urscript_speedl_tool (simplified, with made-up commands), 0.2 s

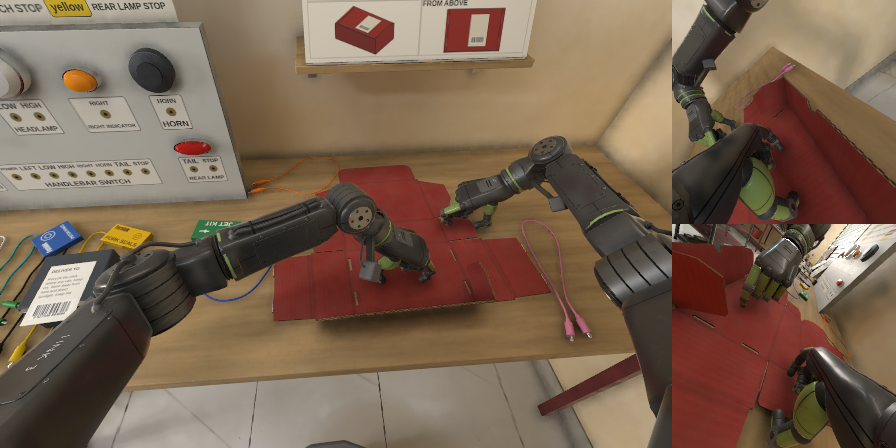R 289 539 487, -10 99 1, -99 -10 1, 32, tips 15 14 108, 16 79 108, 6 44 74, -10 40 66, -22 40 59. L 130 532 339, 2 100 1, -100 2 -7, 41, tips 12 -9 120, 15 -87 122, 6 -44 74, -10 -40 66, -21 -39 59. Base. Camera 545, 0 74 68, 100 0 0

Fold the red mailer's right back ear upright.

right: speedl(in_tool([0.001, 0.015, -0.025, 0.00, 0.00, 0.00]), a=5)
right: rq_move(175)
right: set_thumb([0.005, 0.001, -0.004])
right: set_index([0.000, 0.000, 0.000])
right: set_middle([0.000, 0.000, 0.000])
right: set_ring([0.000, 0.000, 0.000])
right: set_little([0.000, 0.000, 0.000])
left: speedl(in_tool([-0.001, -0.002, 0.001, 0.00, 0.00, 0.00]), a=5)
left: rq_move(149)
left: set_thumb([0.000, 0.000, 0.000])
left: set_index([0.000, 0.000, 0.000])
left: set_middle([0.000, 0.000, 0.000])
left: set_ring([0.000, 0.000, 0.000])
left: set_little([0.000, 0.000, 0.000])
set_base([0.000, 0.000, 0.00])
